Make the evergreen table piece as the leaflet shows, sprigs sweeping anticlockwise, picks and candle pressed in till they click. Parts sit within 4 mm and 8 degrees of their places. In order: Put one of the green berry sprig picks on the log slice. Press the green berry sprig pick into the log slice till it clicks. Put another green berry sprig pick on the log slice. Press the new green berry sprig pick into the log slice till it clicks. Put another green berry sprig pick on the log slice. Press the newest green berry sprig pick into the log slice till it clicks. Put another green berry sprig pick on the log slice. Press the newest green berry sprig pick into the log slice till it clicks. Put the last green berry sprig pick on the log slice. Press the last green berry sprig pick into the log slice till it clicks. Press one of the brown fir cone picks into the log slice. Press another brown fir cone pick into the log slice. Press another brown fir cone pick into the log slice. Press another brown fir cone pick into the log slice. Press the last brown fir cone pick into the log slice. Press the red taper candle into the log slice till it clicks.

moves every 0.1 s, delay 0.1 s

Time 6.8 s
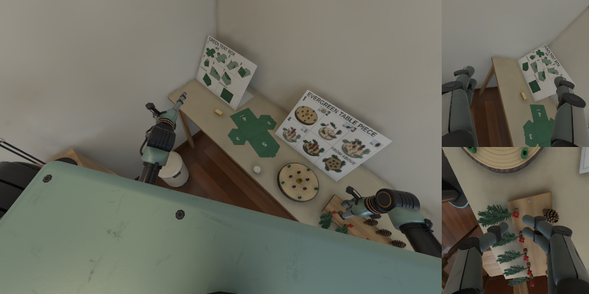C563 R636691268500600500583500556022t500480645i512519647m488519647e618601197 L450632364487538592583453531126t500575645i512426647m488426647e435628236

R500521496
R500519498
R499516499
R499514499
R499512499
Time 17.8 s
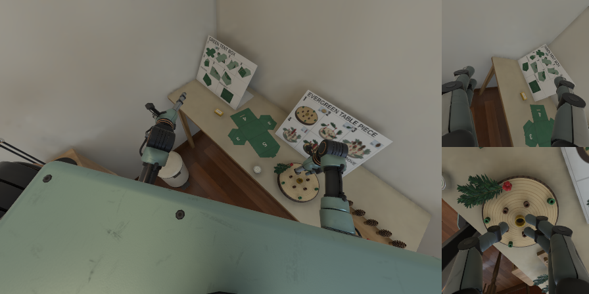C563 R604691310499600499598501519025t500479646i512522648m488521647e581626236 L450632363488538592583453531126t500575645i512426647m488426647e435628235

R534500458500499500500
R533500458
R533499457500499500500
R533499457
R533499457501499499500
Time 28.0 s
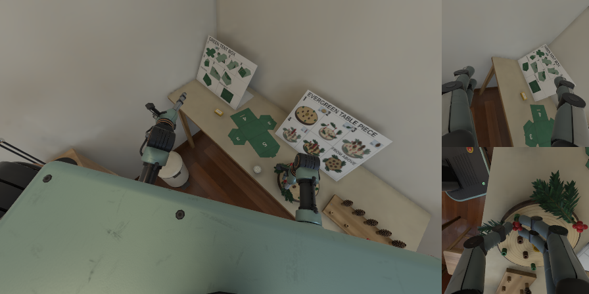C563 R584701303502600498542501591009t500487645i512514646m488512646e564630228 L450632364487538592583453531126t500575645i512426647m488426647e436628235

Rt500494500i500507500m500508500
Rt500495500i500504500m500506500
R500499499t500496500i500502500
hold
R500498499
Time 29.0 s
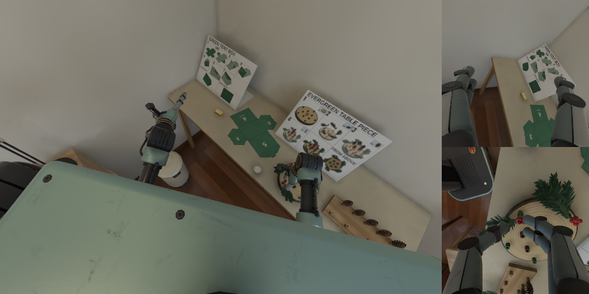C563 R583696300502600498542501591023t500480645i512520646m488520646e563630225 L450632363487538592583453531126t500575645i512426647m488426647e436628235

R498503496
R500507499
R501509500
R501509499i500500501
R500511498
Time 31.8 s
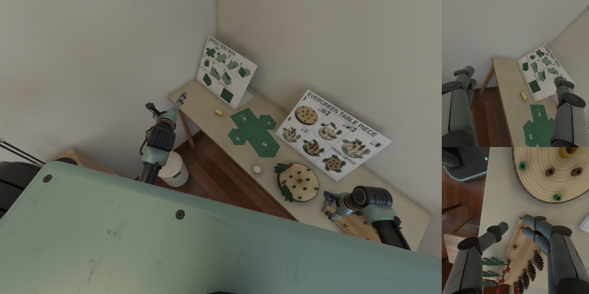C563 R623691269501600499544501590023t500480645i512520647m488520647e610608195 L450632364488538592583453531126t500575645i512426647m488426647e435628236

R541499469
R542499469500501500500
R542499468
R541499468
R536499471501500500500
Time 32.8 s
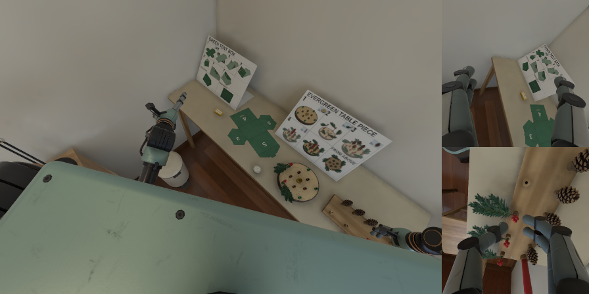C563 R663694240500600500544500590023t500480645i512520647m488520647e629581192 L450632364487538592583453531126t500575645i512426647m488426647e435628236

R499511498
hold
R499499500
hold
R499500500
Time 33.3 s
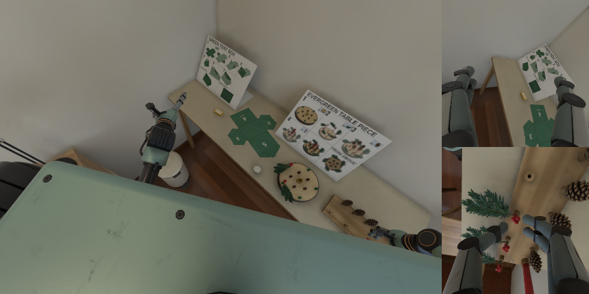C563 R664699239501600500544500590023t500480645i512520647m488520647e625589192 L450632364487538592583453531126t500575645i512426647m488426647e435628236

R497505500500501501500
R497510499
R498511499
R498510499
R498506499
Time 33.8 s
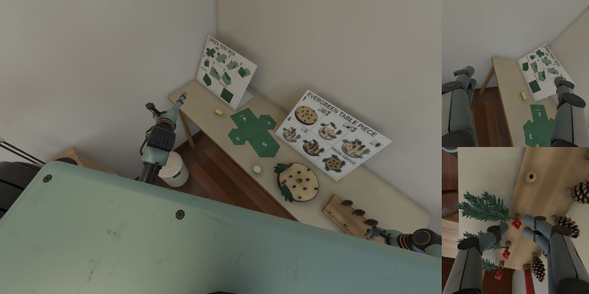C563 R663703239499600500545500589023t500480645i512520647m488520647e622594193 L450632364487538592583453531126t500575645i512426647m488426647e435628236

hold
R499499500
Rt500503501i500495500m500495500
Rt500504501i500494500m500494500
Rt500505500i500494499m500494499
Rt500506500i500494500m500494500
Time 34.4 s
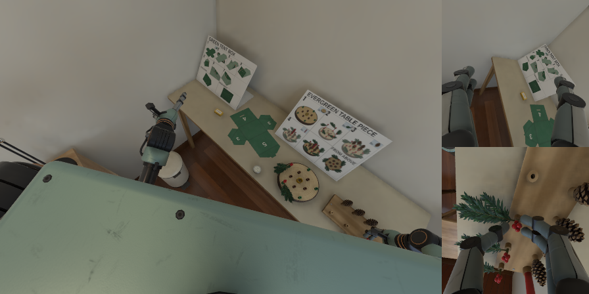C563 R663705239500600500545500589016t500482646i512515647m488516647e621596194 L450632364487538592583453531126t500575645i512426647m488426647e435628236

Rt500506500i500494500m500494500
Rt500505500i500495500m500495500
Rt500502499i500498499m500498499
Rt500505497i500496498m500496498
Rt500509496i500493497m500493497
Rt500511495i500492496m500491496
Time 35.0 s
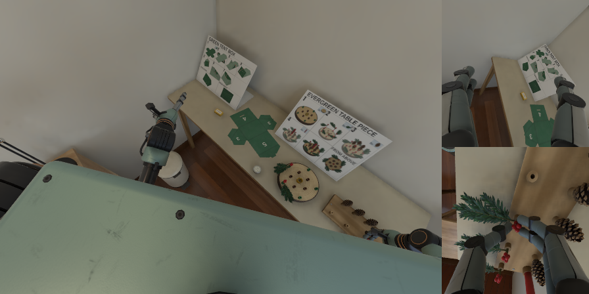C563 R663705239500600500545500589007t500487645i512511647m488512647e621595194 L450632364487538592583453531126t500575645i512426647m488426647e435628236

hold
Ri500492497m500491497
Rt500510496m500492497
hold
hold
hold
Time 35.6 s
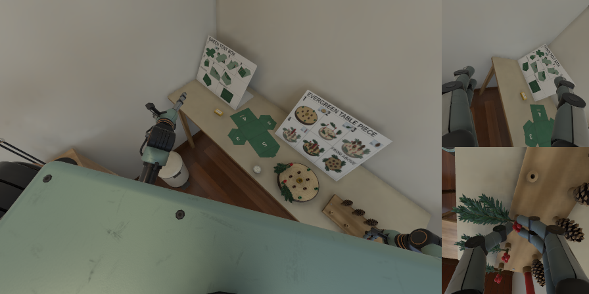C563 R663705239500600500545500589005t500489645i512511646m488511646e621596194 L450632364487538592583453531126t500575645i512426647m488426647e435628236

hold
R498498500
hold
hold
R498499499
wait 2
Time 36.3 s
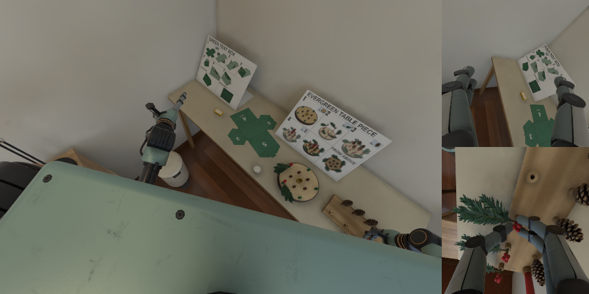C563 R663705239500600500545500589005t500489645i512511647m488511646e621595194 L450632364487538592583453531126t500575645i512426647m488426647e435628236

R499497500500500501500
R499496500499500502500
R499494500
R499493500
R499491499
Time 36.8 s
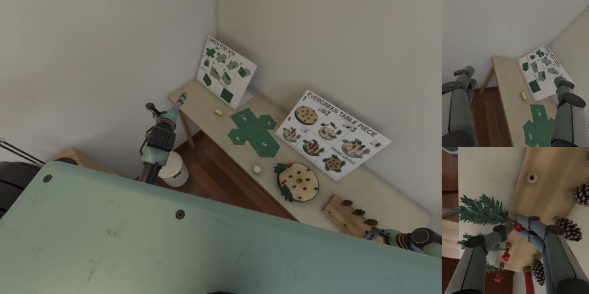C563 R663703239498600499545502589005t500489645i512511647m488511646e622595194 L450632364487538592583453531126t500575645i512426647m488426647e435628236

R499489499
R499483500
R499477501
R497475505
R493475510500502501500
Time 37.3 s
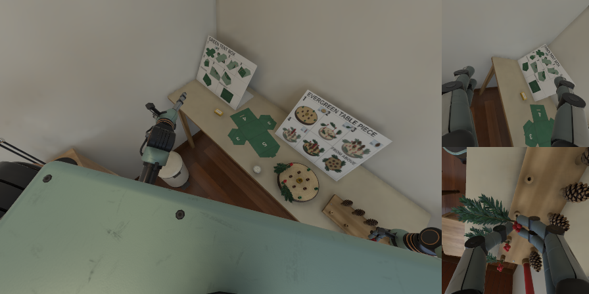C563 R663696239498600499545502589005t500489645i512511647m488511646e627586192 L450632364487538592583453531126t500575645i512426647m488426647e435628236

R489481518500506501500
R486489526500511500500
R483495531500515500500
R482497533500517500500
R483498532500518500500
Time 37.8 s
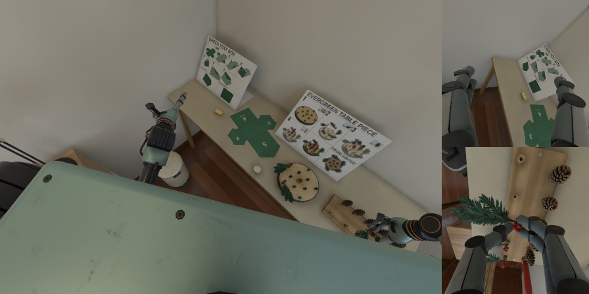C563 R657688251497600499558502581005t500489645i512511647m488511646e630582194 L450632364487538592583453531126t500575645i512426647m488426647e435628236

R484499530500518500500
R484499529500518500500
R485499527500518500500
R485499526500518500500
R485499525500518499500
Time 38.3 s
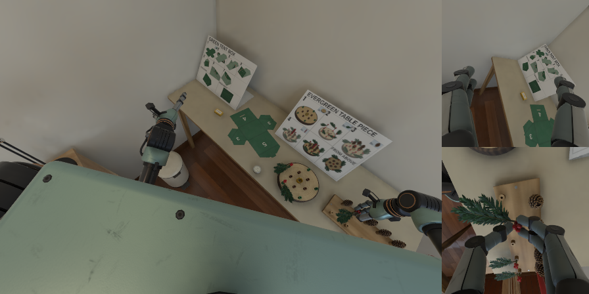C563 R649688267497600500582503557005t500489645i512511647m488511646e623597200 L450632364487538592583453531126t500575645i512426647m488426647e435628236

R486499525500518499500
R486499525501518500500
R486499525501518500500i500491496
R486498524500518500500
R486498524500518500500
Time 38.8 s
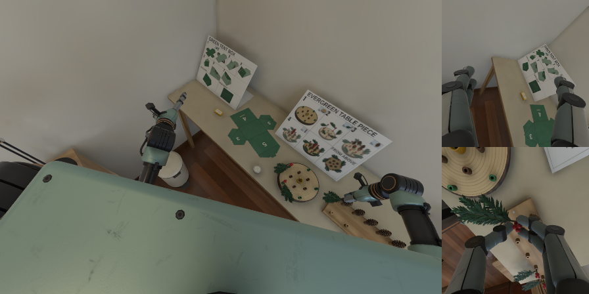C563 R642688282497600501597502525005t500489645i512511647m488511646e615608210 L450632364487538592583453531126t500575645i512426647m488426647e435628236

R486499525500518500500
R486499525500518500500
R486499527500518500500
R485499528500518499500
R484498528500518499500
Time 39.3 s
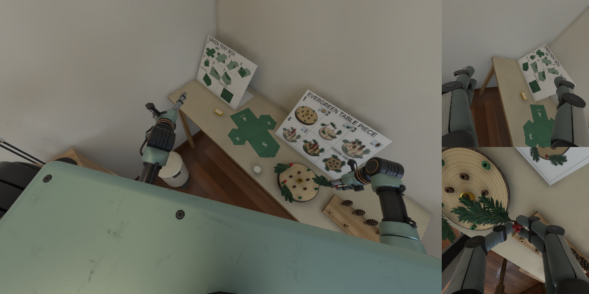C563 R634688296497600502600503491005t500489645i512510646m488511646e607616222 L450632364487538592583453531126t500575645i512426647m488426647e435628235

R483498530500518500500
R483499531500517500500
R483499532500517500500
R483500532500515500500
R486505526500509500500
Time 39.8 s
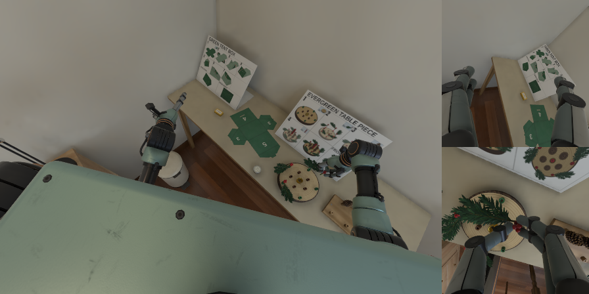C563 R626688313498600502591502458005t500489645i512510646m488511646e597620238 L450632363487538592583453531126t500575645i512426647m488426647e435628235

R489510519501504500500
R493515510501502499500
R496517504
R499510500
R500502500
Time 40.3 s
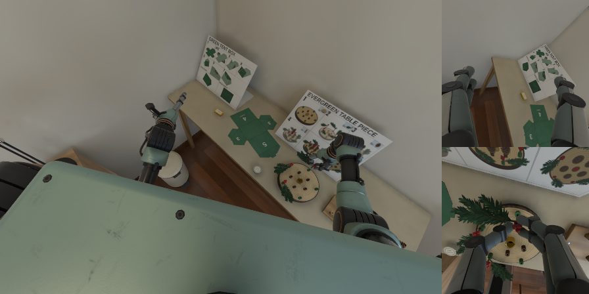C563 R621695322499600502586502449005t500489645i512510646m488511646e592619249 L450632363487538592583453531126t500575645i512426647m488426647e436628235

hold
R499499499
hold
R499503498
R500507497499501500500
R500508498
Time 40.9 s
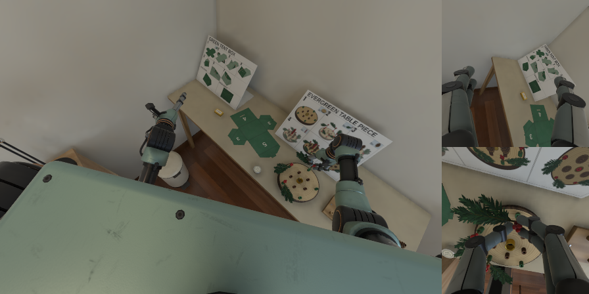C563 R621696322499600502586502450005t500489645i512510646m488511646e591619249 L450632363487538592583453531126t500575645i512426647m488426647e435628235

R500506499
R500504499
R499503499
R499502499
hold
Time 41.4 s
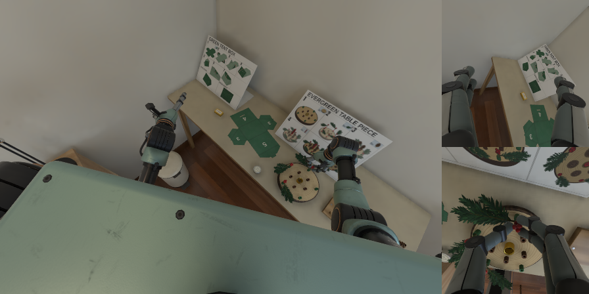C563 R621700322499600501586502449005t500489645i512510646m488511646e591619251 L450632363487538592583453531126t500575645i512426647m488426647e435628235

hold
hold
R500501499
R500504499
hold
Rt500507497i500493497m500494497
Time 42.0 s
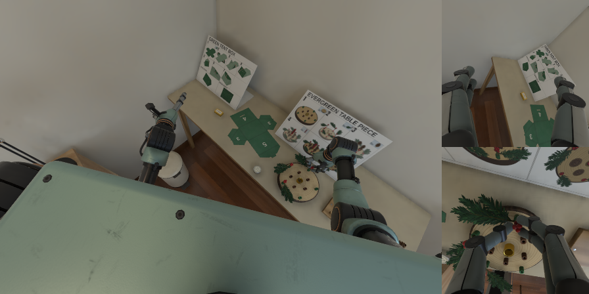C563 R621701322499600501586502449004t500489645i512510646m488511646e591619252 L450632363487538592583453531126t500575645i512426647m488426647e435628235

Rt500502499i500498499m500498499
Rt500499500i500501500m500501500
Rt500498500i500502500m500502500
Rt500497500i500503500m500503500
Rt500496500i500504500m500504500
Rt500493500i500508500m500507500
Rt500495500
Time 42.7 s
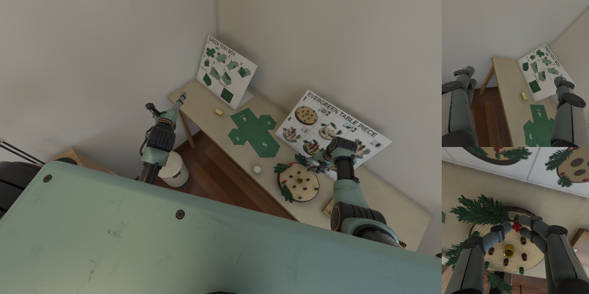C563 R621702322499600501586502449013t500484645i512514647m488515647e591619252 L450632363487538592583453531126t500575645i512426647m488426647e435628235

Ri500504500m500504500
hold
R499498499t500499500
R499491499
R497483500
R492484504
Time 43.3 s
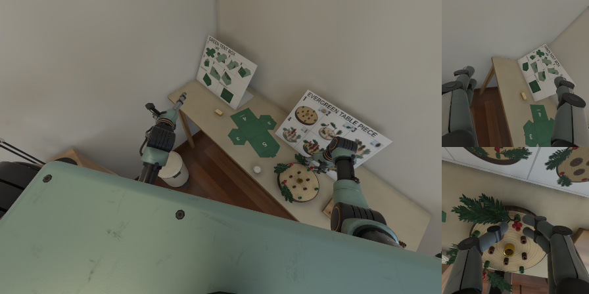C563 R621700322499600501586502449023t500480645i512520647m488520647e591619251 L450632363487538592583453531126t500575645i512426647m488426647e435628235

R488490506
R490497505
R496503502
R499507500
R500508499
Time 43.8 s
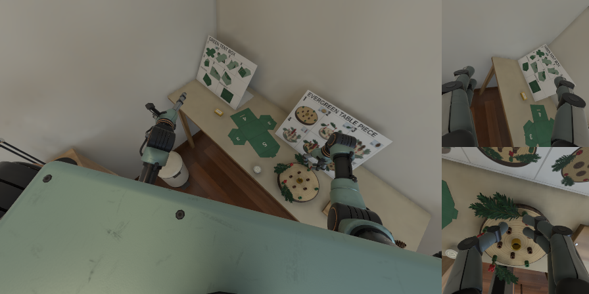C563 R617697324499600501586501449023t500479645i512520647m488520647e589620251 L450632363487538592583453531126t500575645i512426647m488426647e436628235

R500509498
R500512498
R499516499m500502502
R499518499i500504503m500503503
R498517499i500505504m500505504
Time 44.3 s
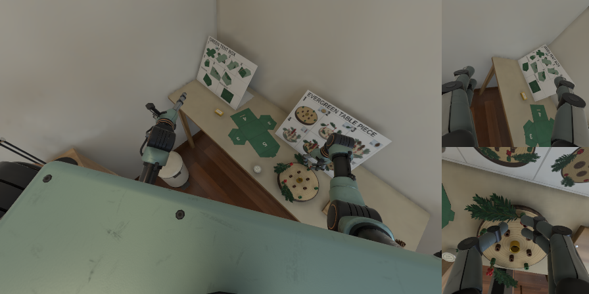C563 R619698325501600501586500449020t500479645i512516644m488517644e590619254 L450632364488538592583453531126t500575645i512426647m488426647e437628237

Ri500506504m500506505
Ri500508505m500507505
hold
Ri500509505m500508506
Ri500510505m500509506
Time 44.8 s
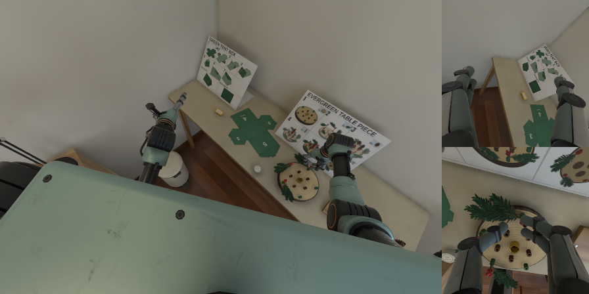C563 R619698326501600501586500449020t500479645i512516644m488516644e590619255 L450632364488538592582452531126t500575645i512426647m488426647e437628237

R498516499i500510505m500509506
R499507498i500510505m500509506
R501496496i500510504m500509505
R509487486
R516480474i500504500
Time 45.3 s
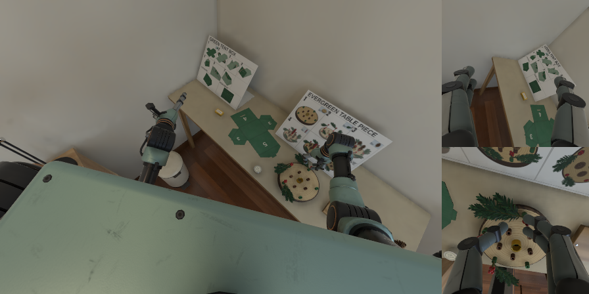C563 R618697324500600501586500449025t500479645i512523649m488521649e589620252 L450632364488538592583453531126t500575645i512426647m488426647e436628236

R520484462501501501500i500496498m500497498
R524492454i500493497m500494496
R526498452500501500500
R527500454500502500500m500497498
R528501455
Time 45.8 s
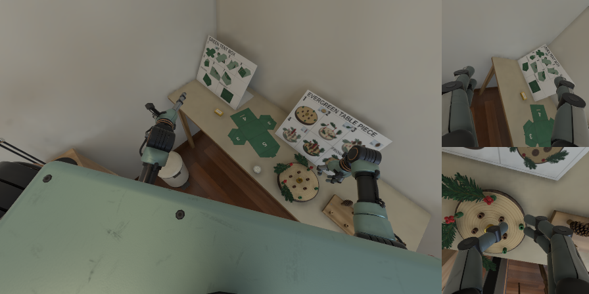C563 R629691305499600502585501448024t500479645i512521647m488520647e600620231 L450632363488538592583453531126t500575645i512426647m488426647e435628236

R528500454499502500500
R527499453
R526499452500502500500
R526499453
R526499454500501500500
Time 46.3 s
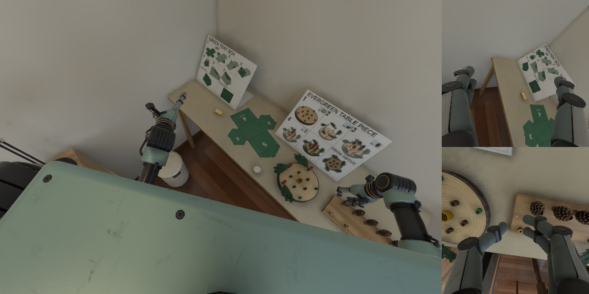C563 R644692279500600501583501445023t500479645i512520647m488520647e615609209 L450632363488538592583453531126t500575645i512426647m488426647e435628235

R527499453499502500500
R527499454
R527499454500501500500
R526499453500502500500
R526499453
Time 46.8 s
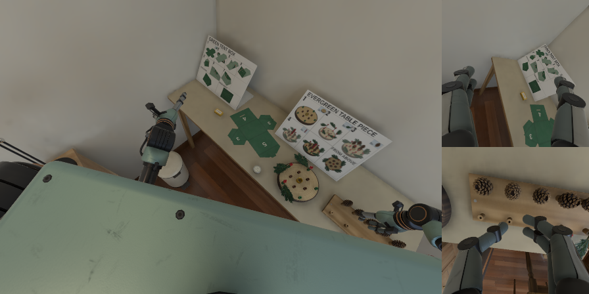C563 R660692254499600501582501443023t500479645i512520647m488520647e626590196 L450632364488538592583453531126t500575645i512426647m488426647e435628236

R526499454
R523499460500501499500
R519500465
R514506473499501500500
R511511480
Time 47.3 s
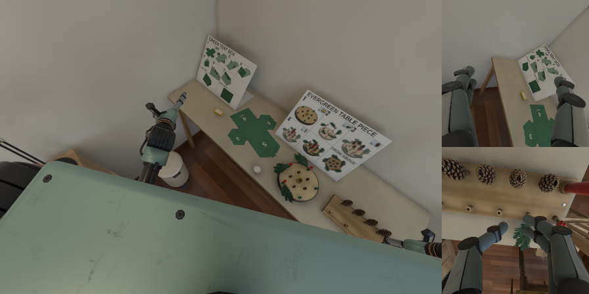C563 R673692232500600501581501441023t500479645i512520647m488520647e630578193 L450632364487538592583453531126t500575645i512426647m488426647e435628236

R505516489
R501517494
R499511498
hold
hold
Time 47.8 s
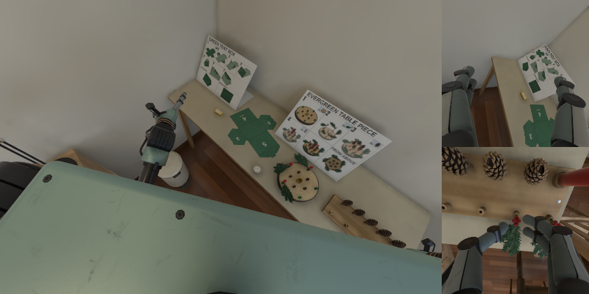C563 R677699226499600500580501440023t500479645i512520647m488520647e626589194 L450632364487538592583453531126t500575645i512426647m488426647e435628236

hold
R498504500
R498509500
R498511500
R498510500
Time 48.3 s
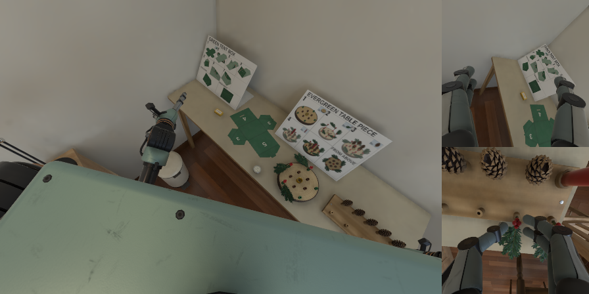C563 R676702226499600500580500440023t500479645i512520647m488520647e625592195 L450632364487538592583453531126t500575645i512426647m488426647e435628236

R498505500500500499500
R498501500
hold
Rt500504500i500495500m500496500
Rm500495500
Rt500505500i500495500m500495500
